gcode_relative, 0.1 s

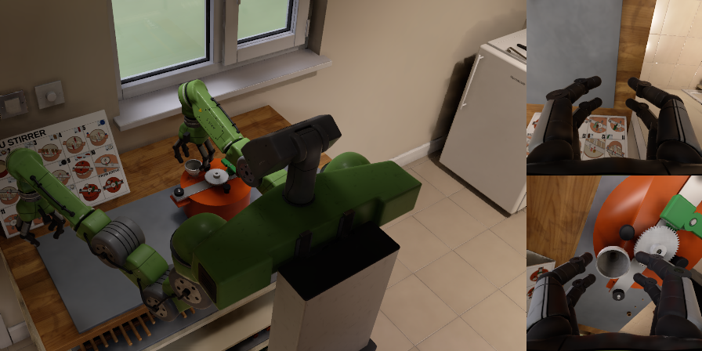R 664 -104 188, -2 2 -100, -87 -49 1, 60, tips 19 -38 147, 18 38 147, -18 38 147, -18 -38 147. L 578 416 201, 0 0 -100, -4 100 0, 37, tips 18 26 147, 18 -26 147, -18 -27 147, -18 26 147. Base. Camera -584 588 1367, 59 -47 -65, -57 -82 7

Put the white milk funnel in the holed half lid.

T1 G91 G1 X0.4 Y-16.9 Z6.2 A0.0 B0.0 C0.0 S60.0
